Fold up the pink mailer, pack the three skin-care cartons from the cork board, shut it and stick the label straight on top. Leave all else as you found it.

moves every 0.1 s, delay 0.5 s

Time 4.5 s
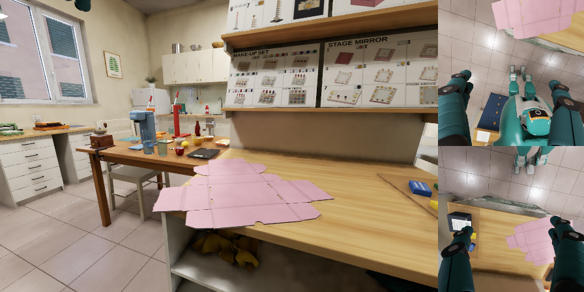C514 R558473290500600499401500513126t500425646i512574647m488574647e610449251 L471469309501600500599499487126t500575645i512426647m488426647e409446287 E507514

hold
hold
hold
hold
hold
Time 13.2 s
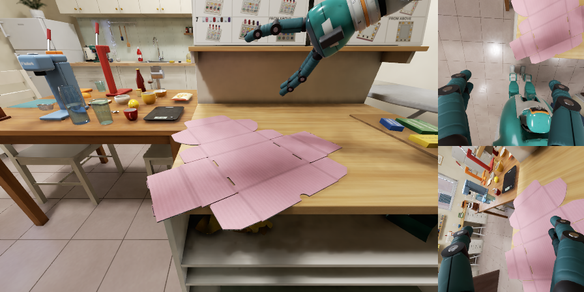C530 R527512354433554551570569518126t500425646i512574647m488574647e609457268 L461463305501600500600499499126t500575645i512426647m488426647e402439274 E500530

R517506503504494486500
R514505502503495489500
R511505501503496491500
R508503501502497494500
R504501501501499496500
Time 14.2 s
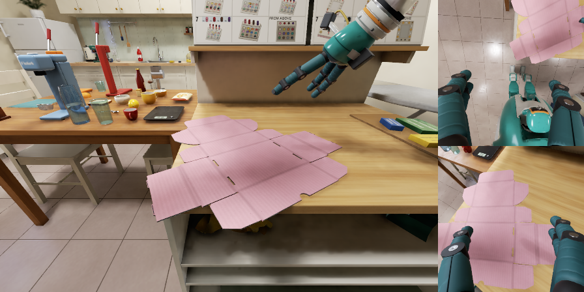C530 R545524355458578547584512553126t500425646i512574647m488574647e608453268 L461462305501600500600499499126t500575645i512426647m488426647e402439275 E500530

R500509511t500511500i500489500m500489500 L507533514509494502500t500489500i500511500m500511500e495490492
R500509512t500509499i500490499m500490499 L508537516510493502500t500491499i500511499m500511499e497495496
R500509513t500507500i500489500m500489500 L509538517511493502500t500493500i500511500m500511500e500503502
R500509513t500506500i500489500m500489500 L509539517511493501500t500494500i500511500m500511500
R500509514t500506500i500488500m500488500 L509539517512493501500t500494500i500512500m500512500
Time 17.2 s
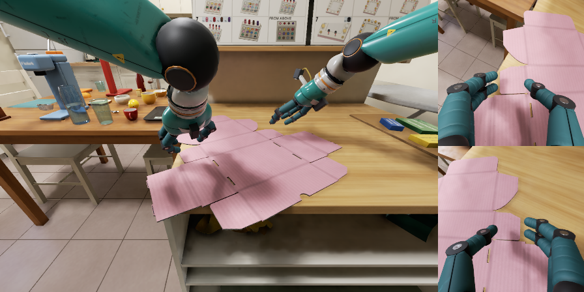C530 R546551375459578547583511554045t500468645i512530646m488530646e592480281 L478551340484578561592489539044t500531646i512470647m488470647e421476288 E500530

R500500500
hold
R500500499 L501502499
R500501496 L504501497
R500502492 L507501495m500499501
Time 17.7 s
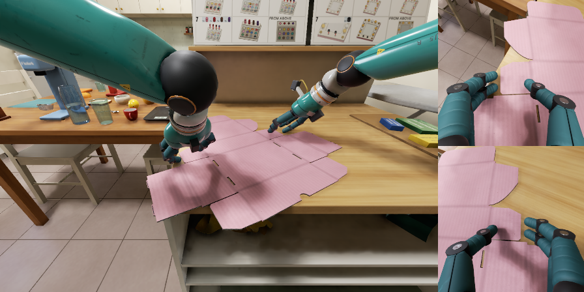C530 R546558375459578547583511554045t500468645i512530646m488530646e590485281 L478558340484578561592489539044t500531646i512470647m488470646e422481288 E500530

R499502490500501501500 L504501495500502499500
R497502490499503501500 L498501496500503499500
R495502489499504500500 L492501497499503500500
R494502487499504500500 L488502497499504500500e487494498
R493502484500505500500 L487503497500505500500m500496501
R492502482500506500500 L486504497500506500500m500495501
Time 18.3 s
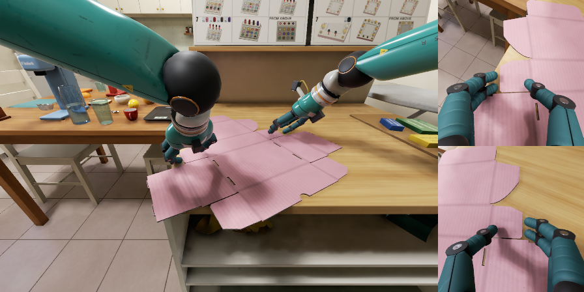C530 R546558373459578548584511554045t500468645i512530646m488530646e592484280 L479558339483578561592489539044t500531646i512470647m488470646e423481288 E500530

R492502484499505500500m500499501 L487504497500505500500
R494502487499504501500 L487504497499504500500m500492502
R494502488499504501500 L488504497499504500500m500490502
R492504482498504501500m500497500 L490499498500505499500m500498500
R491504479498505500500 L488499497500505500500m500502499
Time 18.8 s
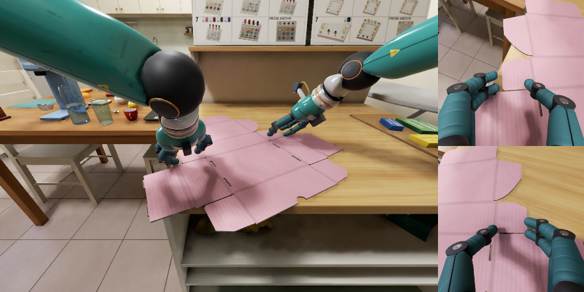C530 R543558367463578551587510548045t500468645i512530646m488531646e594476280 L476558337488578562594489532043t500531646i512470647m488473646e417479287 E500530

R492504479499507500500 L487500497500506500500
R491503479500508501500 L487500497500507500500
R488503476500508501500m500498500 L484500496500507500500
R487502475500508501500 L483500496500508500500
R487502475499508501500 L484500495500508500500
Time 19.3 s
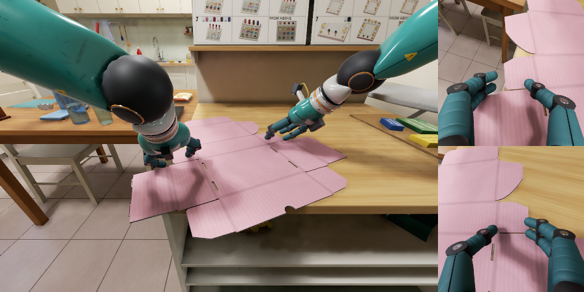C530 R540558360467578553591511541046t500468645i512530646m488532647e590463281 L470559336494578562597489524046t500531646i512470647m488466648e410478284 E500530

R488502476499508501500 L485500496500508500500
R488502477500508501500e500508499 L486500496500507499500
R488502478500507501500 L487500496500506499500
R489502479500506501500 L488500496500506500500
R491502482500506501500 L490501496500506500500
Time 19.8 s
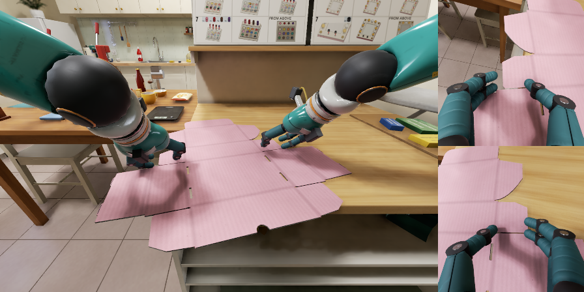C530 R535558348474578557595510529045t500468645i512530646m488530647e599472277 L462559334502578562599489511045t500531646i512470647m488469647e399475280 E500530

R491502484499505501500m500500499 L492500497500505500500e492493495
R492502487499504500500m500501500 L493500498499503500500e495494496
R494502489500503500500 L495500498499503500500e495496496
R496501493500502501500 L497500499500502500500
hold
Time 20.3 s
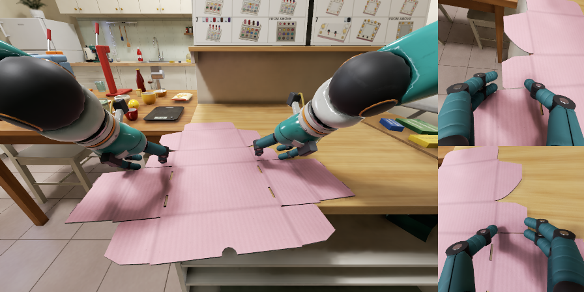C530 R529558336482578560598511516045t500468645i512530646m488530647e600476276 L455559332510578562599489498045t500531646i512470647m488469647e390473274 E500530

hold
Rm500499500
R500501500499500500500t500496500i500504500m500503500 L500499500
R496491499496501498500t500492500i500509500m500509500 L500488500
R490480497492501497500t500492500m500511500 L500474498500500499500
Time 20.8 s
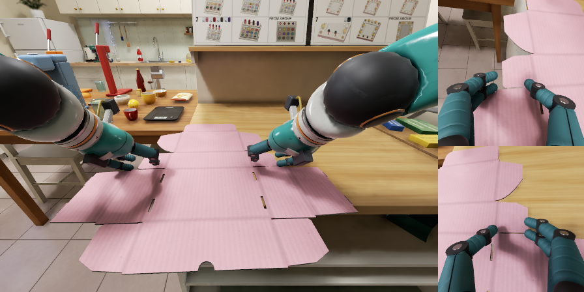C530 R526558330485578561599511509045t500468645i512530646m488531646e598478277 L452559330514578561599489491045t500531646i512470647m488469647e387471272 E500530

R475479494490502496500m500508500 L499469486499501493500
R461491490488502495500m500502500e458485520 L498474472497502485500
R454498487487502494500 L496485461495503478500
R453499487487502494500 L496493455494503473500
R454501487486502494500 L497498453493504471500e463512446
R456501487487502494500 L497499454494504472500e468515445
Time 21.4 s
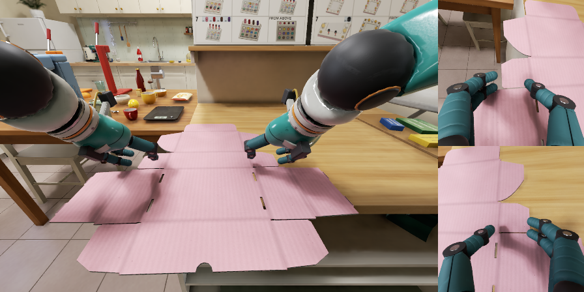C530 R524556330487580558599510508054t500464645i512535647m488535647e596474279 L452555330514578561599489491045t500531646i512470647m488469647e385467271 E500530

R469504491491501496500 L497499460495504476500
R484509496494500498500 L498499467495504480500
R494512499495501498500 L499500471495503482500
R497511499 L499501471495503482500
R498509499 L498501468495504482500
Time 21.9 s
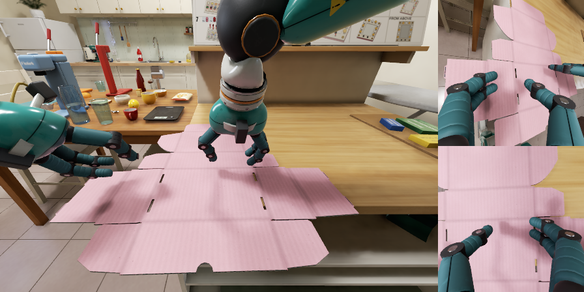C530 R501552323498593536600501503062t500460645i512539646m488539647e570471288 L451545309548570553586450489045t500531646i512470647m488469647e367466248 E500530

R499507500 L497500466495504481500e495508476
R500507500 L498501462495504478500e497505484
R500508500 L499502458494504474500
R501509500499500500500 L504513459493505472500
L510525465493507473500
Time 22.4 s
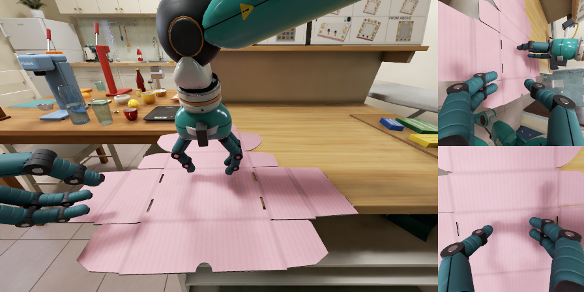C530 R492556320504597525600496501062t500460645i512539646m488539647e557474289 L451544292572553544563423491045t500531646i512470647m488469647e358473227 E500530

L518534477495506480500e510556511
L524536490498503491500e514546519
L530528506e516534525
Rt500498501 L534514522e516522530
L531505526e514515527
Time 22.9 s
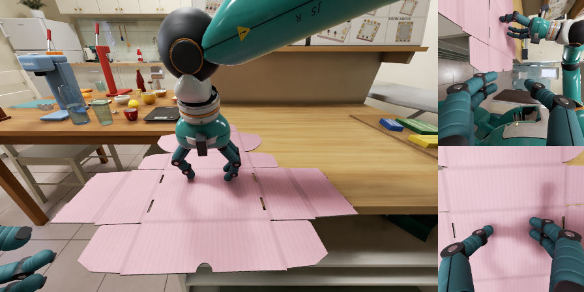C530 R491560320503597524600496502061t500461645i512539646m488539647e557477289 L450546270593519533521402497045t500531646i512470647m488469647e356481219 E500530

L524501522
Rt500498501 L513499515
hold
hold
hold
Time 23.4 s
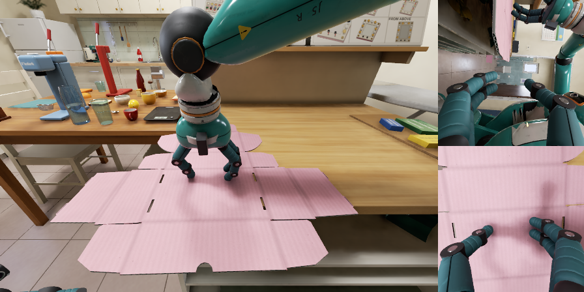C530 R491560320503597524600496502061t500461645i512539646m488539646e557477289 L464560268596503527503400500045t500531646i512470647m488469647e364503229 E500530

R501507500m500499500 L500497501
R501509500t500497500 L500492501
L500488501
R501509501m500499501 L500485502
Rt500497501 L500483504499500501500
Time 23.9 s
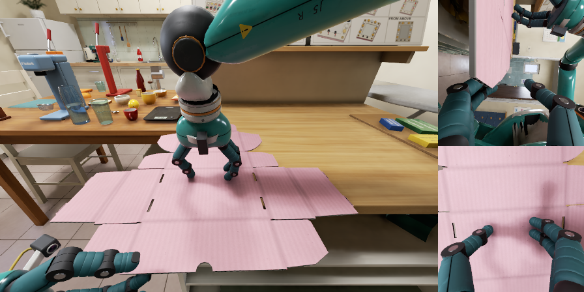C530 R491560320503597524600497502061t500461646i512539646m488539646e557476289 L471560274596503527503400501045t500531646i512470647m488469647e367506235 E500530

R501509500t500496501 L500482506499500502500
Rm500498501 L501482509499500504500i500505499
L501482511499500505500i500508499
Rm500498501 L501483513499500506500i500509499
Rt500495501 L501486515499500507500i500510499
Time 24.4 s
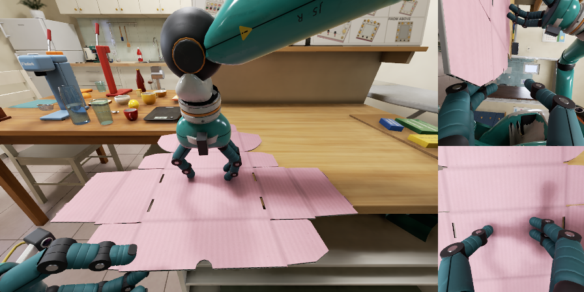C530 R491560320503597524600497502061t500461645i512539646m488540646e557477290 L471556274596504527504400501046t500531646i512467647m488469647e365503235 E500530

Rt500495502 L502488517499500507500i500510499
L502490518499500507500i500509499
L501493518499500507500i500508499
Rm500498501 L501494519498500507500
R501510500 L501497519498500508500
